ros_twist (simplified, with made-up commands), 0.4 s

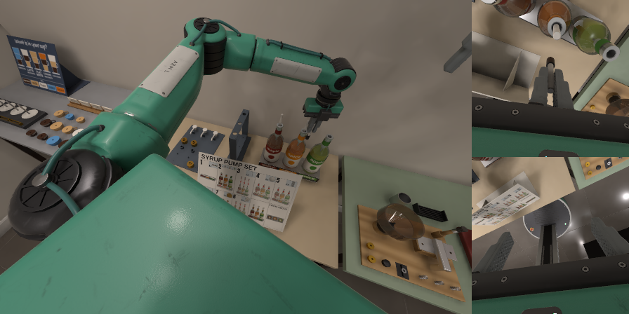R 486 -127 710, 0 0 -100, 0 -100 0, 110. L 660 70 358, -1 -1 -100, 51 -86 1, 8. Base. Head 35 54. Camera 116 41 822, 47 33 -82, 57 -82 0

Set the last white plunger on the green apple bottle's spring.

right_twist: {linear: {x: 0.000, y: -0.002, z: 0.000}, angular: {x: 0.00, y: 0.00, z: 0.00}}
right_gripper: {position: 0.110}
left_twist: {linear: {x: 0.174, y: -0.132, z: 0.066}, angular: {x: 0.00, y: 0.00, z: 0.00}}
left_gripper: {position: 0.000}
cmd_vel: {linear: {x: 0.000, y: 0.000}, angular: {z: 0.000}}
head: {pan: 0.00, tilt: 0.00}
